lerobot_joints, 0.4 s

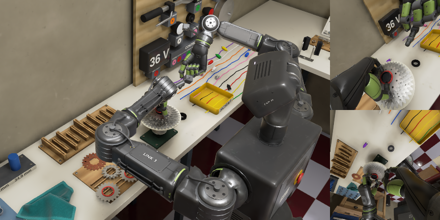R joints 100 61 -89 82 134 -89 117, 485 -236 246, -2 98 -21, -13 -21 -97, 0, tips 33 78 95, 28 110 122, 5 41 64, -10 37 59, -22 37 54. L joints 92 8 -90 91 61 -66 74, 493 -133 131, -6 -17 -98, -94 34 0, 22, tips 16 -21 106, 17 -72 108, 6 -45 65, -10 -42 57, -22 -41 52. Torso joints 372. Base. Camera -211 768 1067, 47 -62 -63, -77 -64 5
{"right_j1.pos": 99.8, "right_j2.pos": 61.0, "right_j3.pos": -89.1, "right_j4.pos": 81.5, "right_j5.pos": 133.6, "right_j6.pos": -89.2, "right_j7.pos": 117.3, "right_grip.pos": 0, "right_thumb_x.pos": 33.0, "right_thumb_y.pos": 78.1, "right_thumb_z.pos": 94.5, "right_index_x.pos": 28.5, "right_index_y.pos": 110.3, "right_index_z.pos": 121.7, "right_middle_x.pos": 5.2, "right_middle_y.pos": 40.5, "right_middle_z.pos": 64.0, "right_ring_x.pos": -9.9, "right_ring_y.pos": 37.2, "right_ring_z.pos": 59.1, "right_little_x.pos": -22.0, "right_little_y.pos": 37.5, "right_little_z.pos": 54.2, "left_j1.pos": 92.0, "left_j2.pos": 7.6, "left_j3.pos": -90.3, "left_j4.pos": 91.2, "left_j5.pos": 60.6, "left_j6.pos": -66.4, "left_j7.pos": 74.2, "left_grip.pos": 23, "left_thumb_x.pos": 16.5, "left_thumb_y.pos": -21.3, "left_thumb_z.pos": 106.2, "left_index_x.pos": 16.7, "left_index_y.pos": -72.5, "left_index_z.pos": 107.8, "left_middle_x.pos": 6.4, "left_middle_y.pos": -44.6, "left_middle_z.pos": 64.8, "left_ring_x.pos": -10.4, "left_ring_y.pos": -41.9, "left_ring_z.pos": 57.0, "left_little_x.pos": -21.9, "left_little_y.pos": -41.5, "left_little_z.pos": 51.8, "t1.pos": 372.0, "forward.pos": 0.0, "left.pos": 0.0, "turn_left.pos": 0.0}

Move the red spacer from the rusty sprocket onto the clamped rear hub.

{"right_j1.pos": 99.8, "right_j2.pos": 61.0, "right_j3.pos": -89.1, "right_j4.pos": 81.5, "right_j5.pos": 133.6, "right_j6.pos": -89.2, "right_j7.pos": 117.3, "right_grip.pos": 0, "right_thumb_x.pos": 32.8, "right_thumb_y.pos": 78.2, "right_thumb_z.pos": 94.1, "right_index_x.pos": 28.4, "right_index_y.pos": 110.3, "right_index_z.pos": 121.7, "right_middle_x.pos": 5.2, "right_middle_y.pos": 39.7, "right_middle_z.pos": 63.9, "right_ring_x.pos": -10.0, "right_ring_y.pos": 37.4, "right_ring_z.pos": 59.7, "right_little_x.pos": -21.8, "right_little_y.pos": 37.5, "right_little_z.pos": 54.1, "left_j1.pos": 91.3, "left_j2.pos": 7.5, "left_j3.pos": -90.7, "left_j4.pos": 91.1, "left_j5.pos": 59.8, "left_j6.pos": -66.0, "left_j7.pos": 74.5, "left_grip.pos": 8, "left_thumb_x.pos": 16.2, "left_thumb_y.pos": -24.2, "left_thumb_z.pos": 105.1, "left_index_x.pos": 17.7, "left_index_y.pos": -67.1, "left_index_z.pos": 106.2, "left_middle_x.pos": 6.4, "left_middle_y.pos": -44.7, "left_middle_z.pos": 64.8, "left_ring_x.pos": -10.6, "left_ring_y.pos": -42.1, "left_ring_z.pos": 56.8, "left_little_x.pos": -21.6, "left_little_y.pos": -41.5, "left_little_z.pos": 51.7, "t1.pos": 372.0, "forward.pos": 0.0, "left.pos": 0.0, "turn_left.pos": 0.0}
